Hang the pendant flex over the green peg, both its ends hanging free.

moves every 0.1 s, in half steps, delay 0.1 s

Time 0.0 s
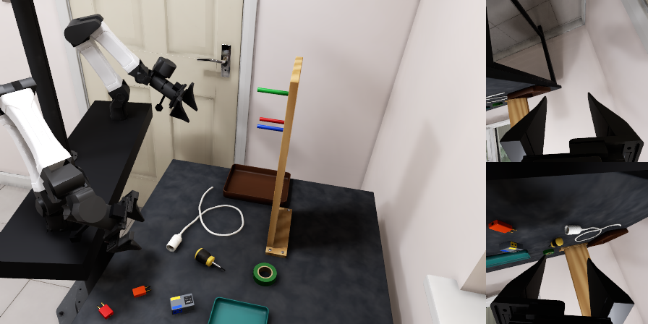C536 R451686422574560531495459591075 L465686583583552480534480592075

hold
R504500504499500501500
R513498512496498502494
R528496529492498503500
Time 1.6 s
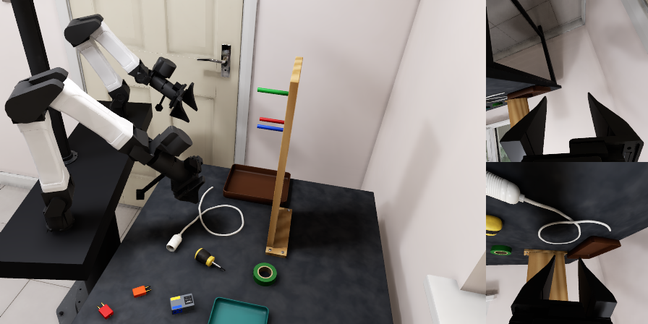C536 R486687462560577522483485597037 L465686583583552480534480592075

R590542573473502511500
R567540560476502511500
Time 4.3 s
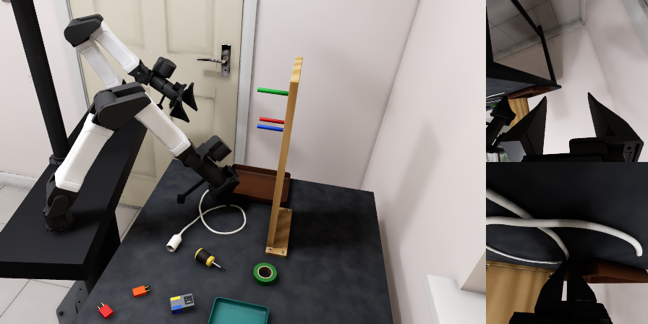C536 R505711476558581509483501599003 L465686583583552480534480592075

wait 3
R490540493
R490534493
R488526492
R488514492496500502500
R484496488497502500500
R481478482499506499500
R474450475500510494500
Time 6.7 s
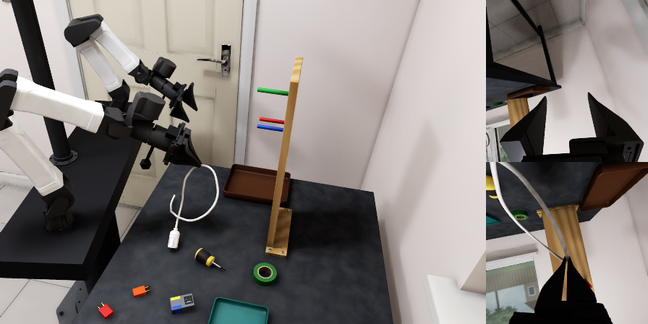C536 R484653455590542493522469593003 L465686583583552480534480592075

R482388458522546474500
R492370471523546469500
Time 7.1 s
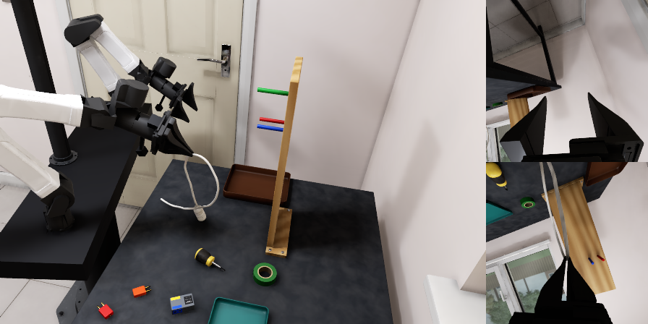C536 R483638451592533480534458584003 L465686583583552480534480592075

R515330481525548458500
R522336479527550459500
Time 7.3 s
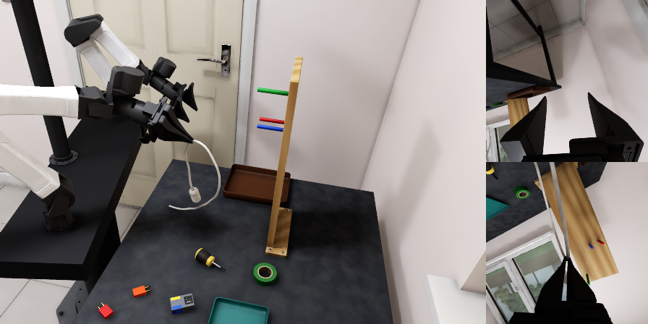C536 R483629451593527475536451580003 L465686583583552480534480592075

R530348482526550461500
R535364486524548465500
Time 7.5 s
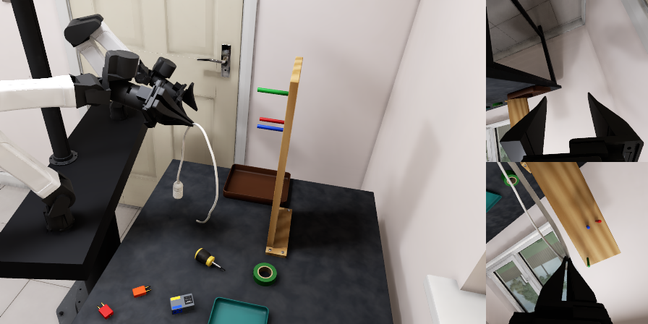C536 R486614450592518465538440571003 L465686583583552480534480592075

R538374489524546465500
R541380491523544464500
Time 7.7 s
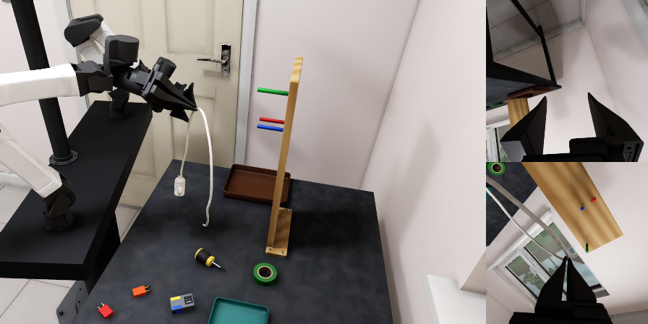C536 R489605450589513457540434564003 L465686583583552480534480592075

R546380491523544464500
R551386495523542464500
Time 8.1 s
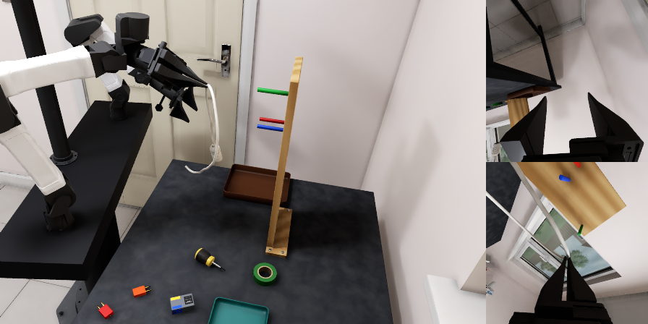C536 R497590450582506443541424550003 L465686583583552480534480592075

R548418495519530468500
R542432493517526472500
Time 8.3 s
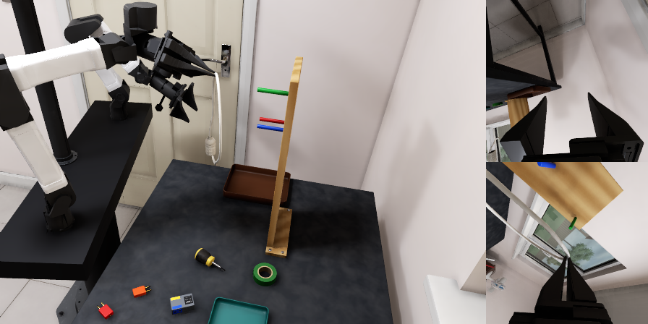C536 R501584451578503438539420545003 L465686583583552480534480592075

R537444493515522475500
R527454492513518480500
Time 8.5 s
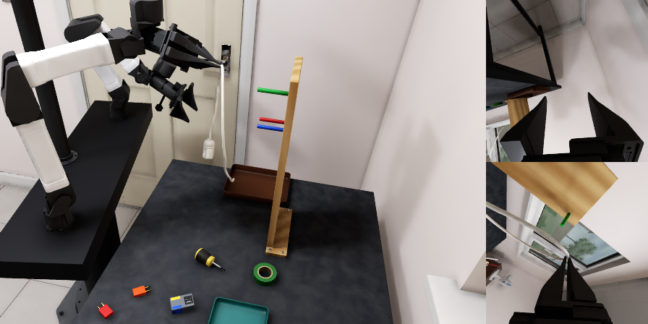C536 R503582451576502435538417542003 L465686583583552480534480592075

R518462489511514483500
hold
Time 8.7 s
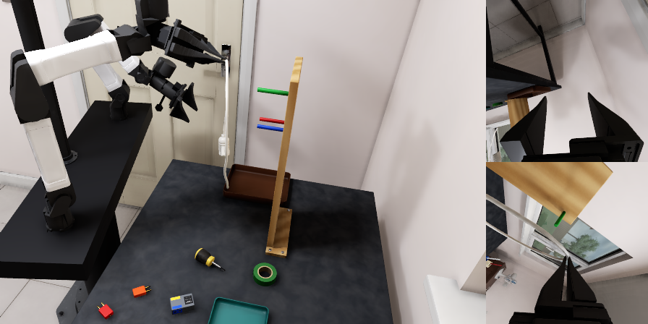C536 R505579451574501433537416539003 L465686583583552480534480592075

hold
hold
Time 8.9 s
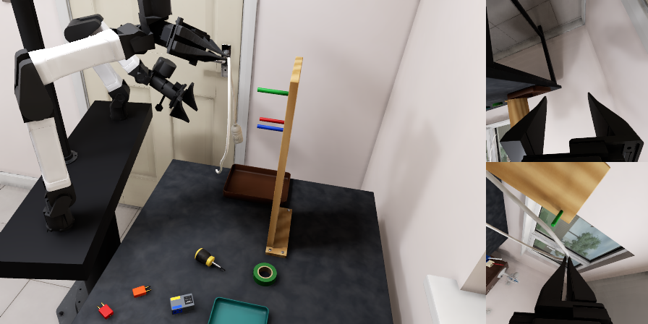C536 R506578451573500432536415538003 L465686583583552480534480592075

hold
hold
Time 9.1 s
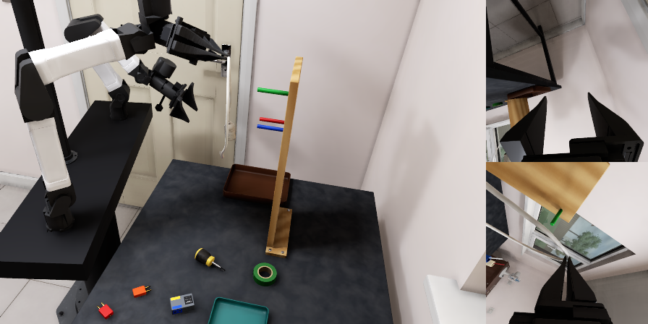C536 R506578451573500431536415538003 L465686583583552480534480592075

R504484493
hold
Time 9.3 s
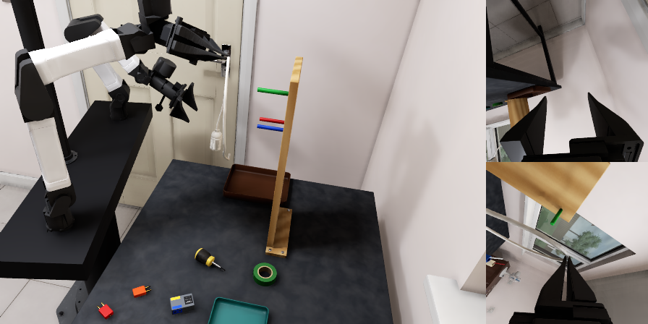C536 R506578451573500431536414537003 L465686583583552480534480592075

hold
hold
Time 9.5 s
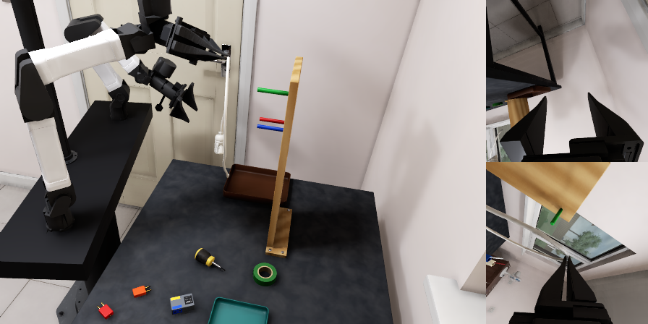C536 R506578451572500431536414537003 L465686583583552480534480592075

hold
hold
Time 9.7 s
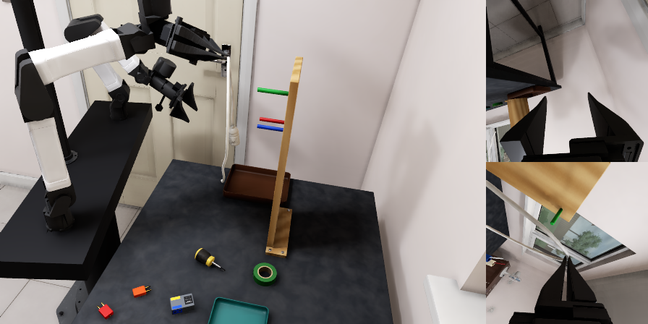C536 R506578451572500431536414537003 L465686583583552480534480592075

hold
hold
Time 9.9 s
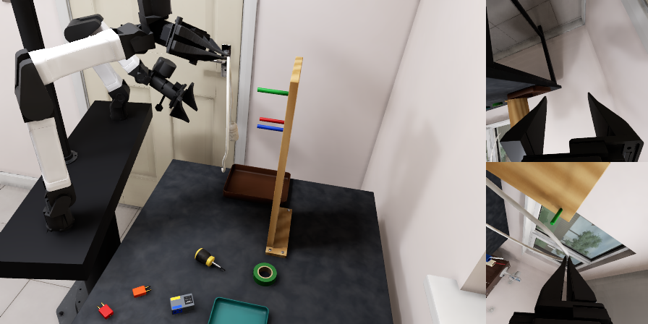C536 R506578451572500431536414537003 L465686583583552480534480592075

hold
hold
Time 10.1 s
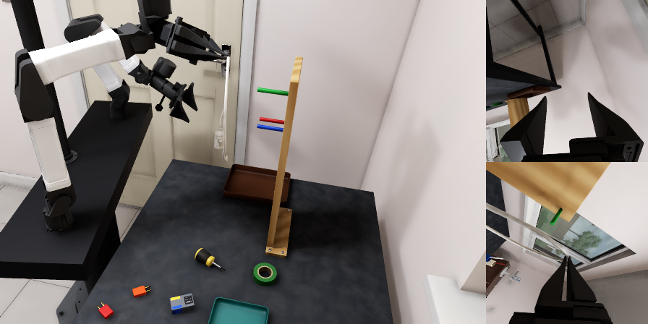C536 R506578451572500431536414537003 L465686583583552480534480592075

hold
hold
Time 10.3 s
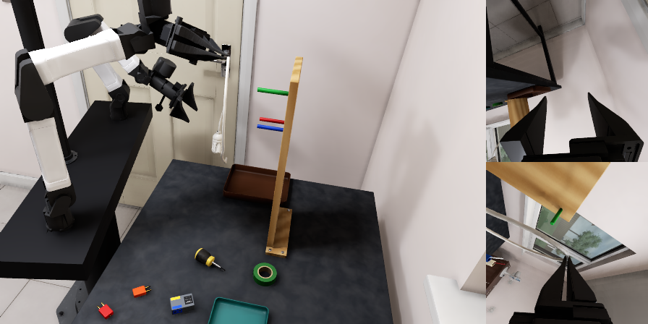C536 R506578451572500431536414537003 L465686583583552480534480592075

hold
hold
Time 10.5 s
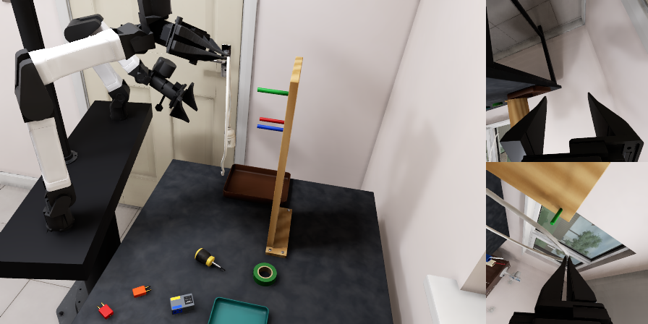C536 R506578451572500431536414537003 L465686583583552480534480592075

hold
hold
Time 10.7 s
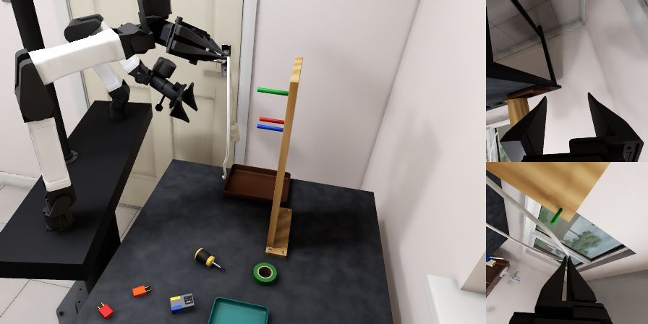C536 R506578451572500431536414537003 L465686583583552480534480592075

hold
hold
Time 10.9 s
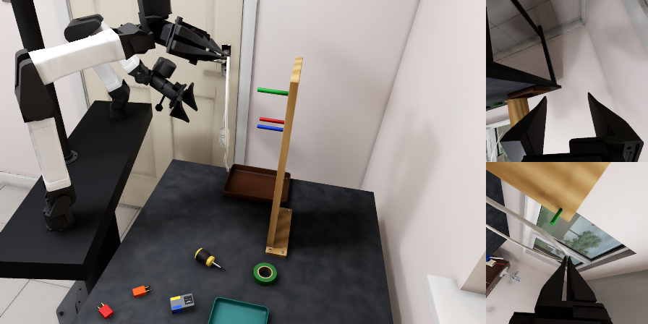C536 R506578451572500431536414537003 L465686583583552480534480592075

hold
hold
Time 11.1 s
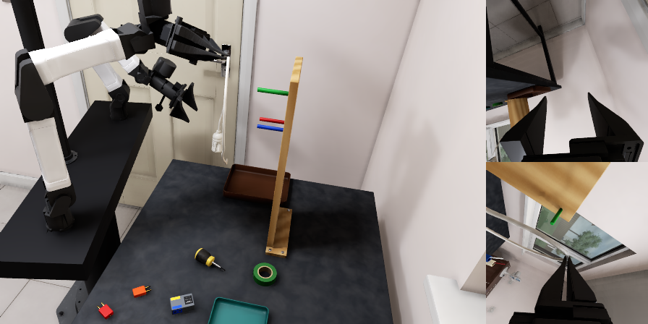C536 R506578451572500431536414537003 L465686583583552480534480592075

hold
hold
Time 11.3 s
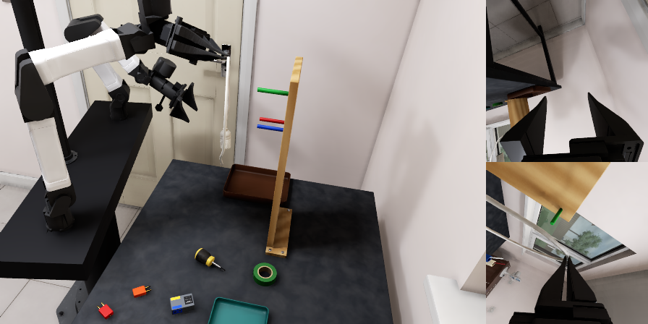C536 R506578451572500431536414537003 L465686583583552480534480592075

hold
hold
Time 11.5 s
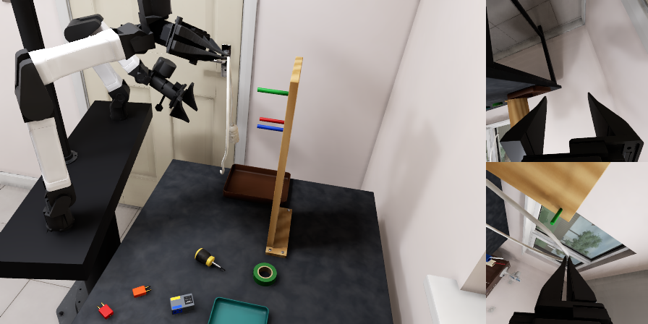C536 R506578451572500431536414537003 L465686583583552480534480592075

hold
hold
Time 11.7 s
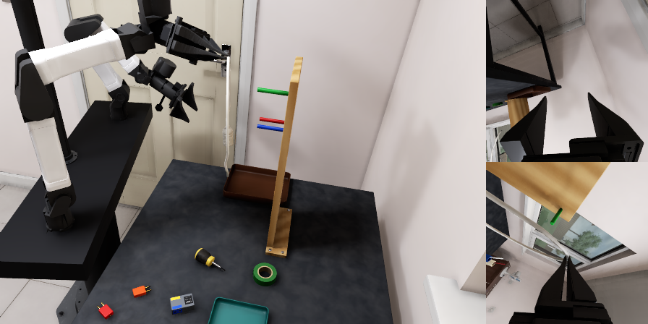C536 R506578451572500431536414537003 L465686583583552480534480592075

hold
hold
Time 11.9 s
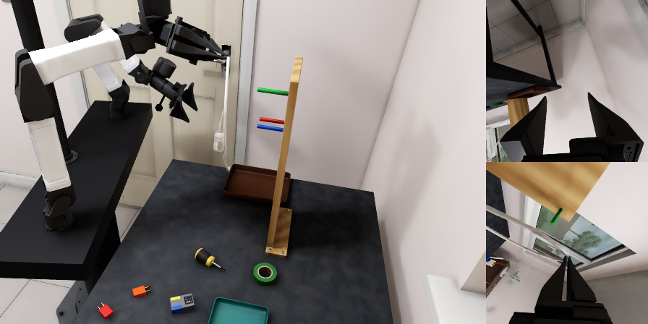C536 R506578451572500431536414537003 L465686583583552480534480592075

hold
hold
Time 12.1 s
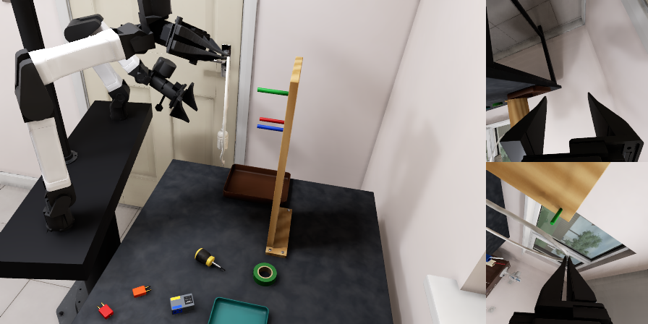C536 R506578451572500431536414537003 L465686583583552480534480592075

hold
hold
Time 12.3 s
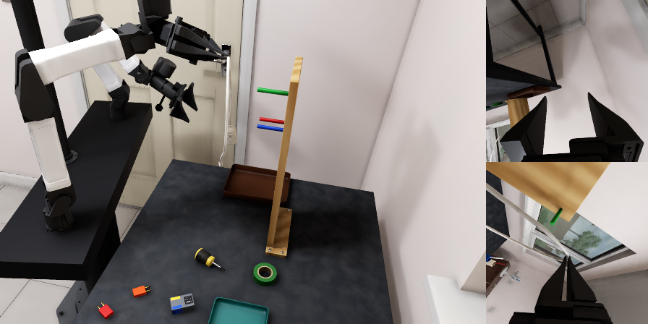C536 R506578451572500431536414537003 L465686583583552480534480592075

hold
hold
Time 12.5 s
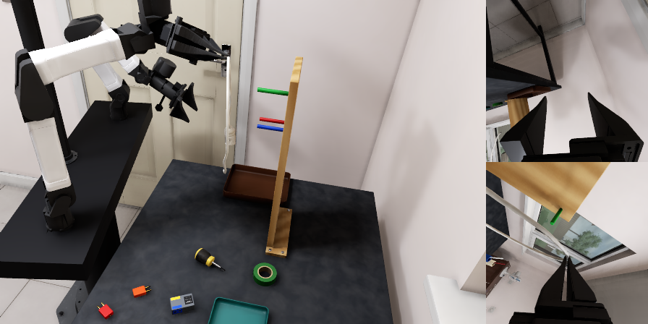C536 R506578451572500431536414537003 L465686583583552480534480592075

hold
hold
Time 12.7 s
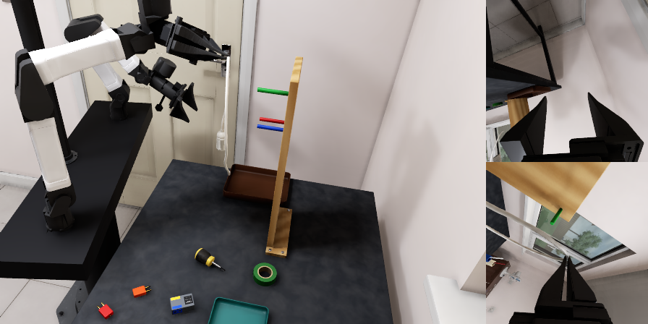C536 R506578451572500431536414537003 L465686583583552480534480592075

hold
hold
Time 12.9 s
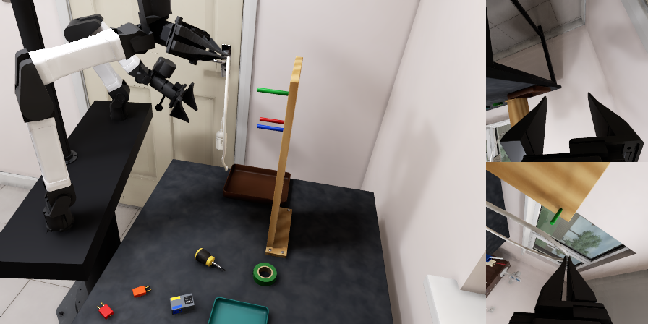C536 R506578451572500431536414537003 L465686583583552480534480592075

hold
hold
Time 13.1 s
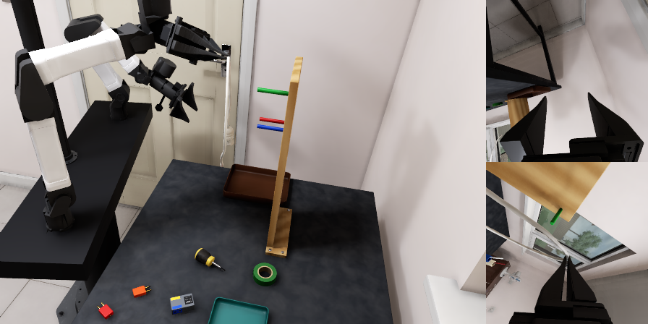C536 R506578451572500431536414537003 L465686583583552480534480592075

hold
hold
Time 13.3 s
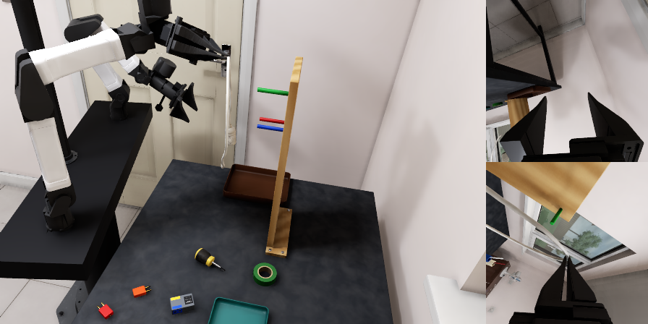C536 R506578451572500431536414537003 L465686583583552480534480592075

hold
hold
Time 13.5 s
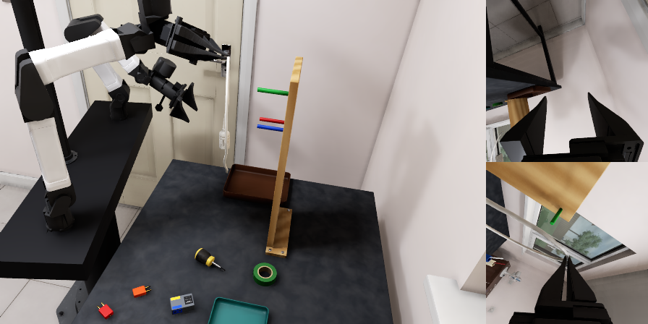C536 R506578451572500431536414537003 L465686583583552480534480592075

hold
hold
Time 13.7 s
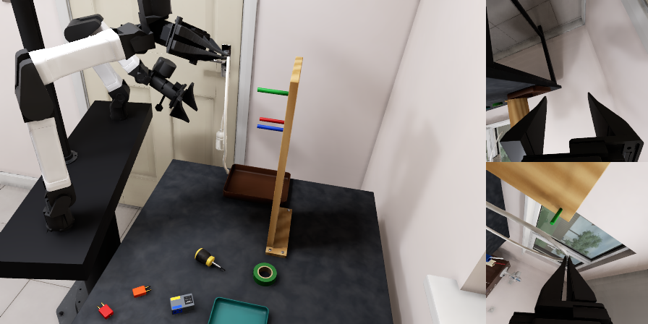C536 R506578451572500431536414537003 L465686583583552480534480592075

hold
hold
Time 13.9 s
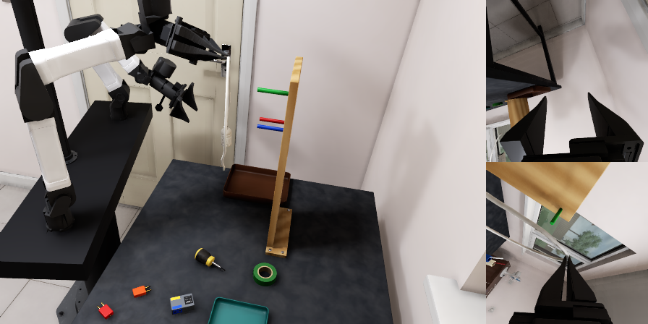C536 R506578451572500431536414537003 L465686583583552480534480592075

hold
hold
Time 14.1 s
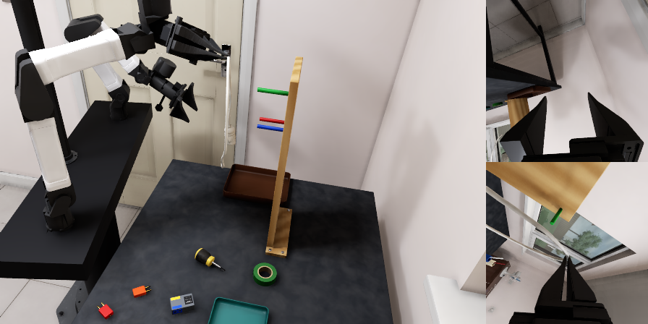C536 R506578451572500431536414537003 L465686583583552480534480592075

hold
hold
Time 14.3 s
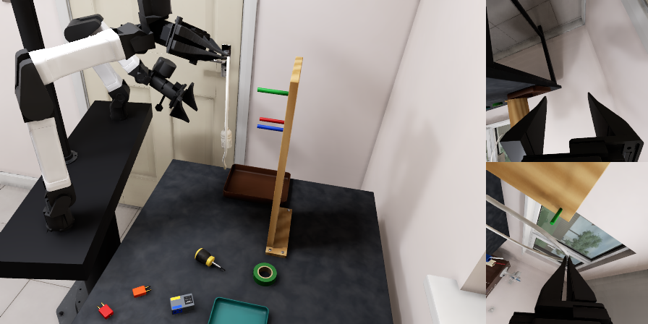C536 R506578451572500431536414537003 L465686583583552480534480592075

hold
hold
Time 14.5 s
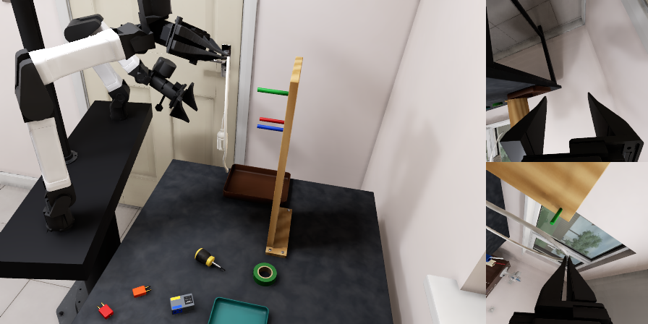C536 R506578451572500431536414537003 L465686583583552480534480592075

hold
hold
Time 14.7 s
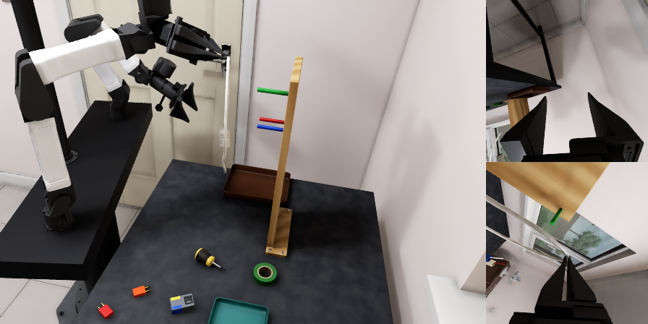C536 R506578451572500431536414537003 L465686583583552480534480592075

hold
hold
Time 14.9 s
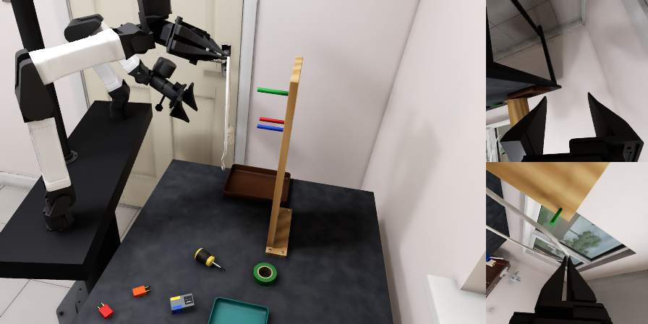C536 R506578451572500431536414537003 L465686583583552480534480592075

hold
hold
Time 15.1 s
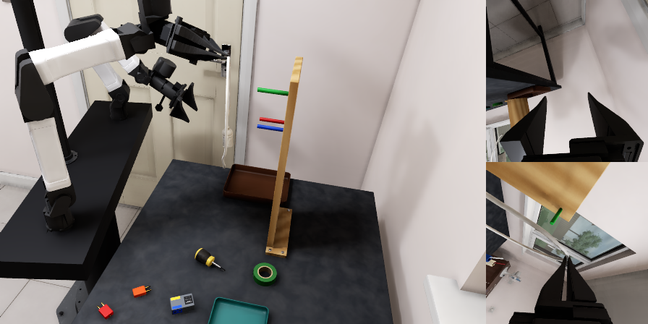C536 R506578451572500431536414537003 L465686583583552480534480592075

hold
hold
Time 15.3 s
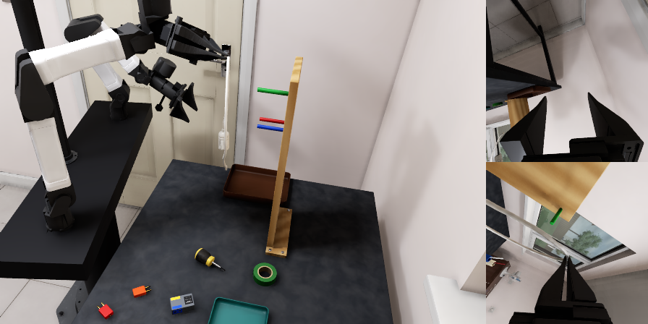C536 R506578451572500431536414537003 L465686583583552480534480592075

hold
hold
